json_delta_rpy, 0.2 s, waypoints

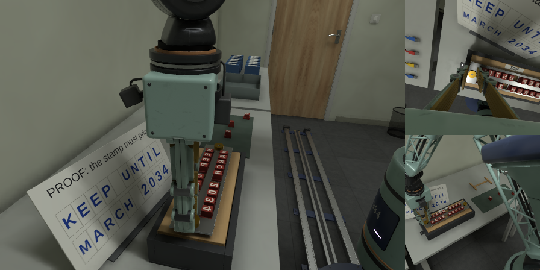R 602 304 109, 0 0 -100, 12 -99 0, 28. Base. Camera 512 624 413, 18 -88 -43, -98 -21 3

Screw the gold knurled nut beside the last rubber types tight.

{"arm": {"position": {"x": 1.3, "y": 4.0, "z": 0.1}, "rotation": {"roll": 0.0, "pitch": 0.0, "yaw": 18.5}, "grip": 0.23}}
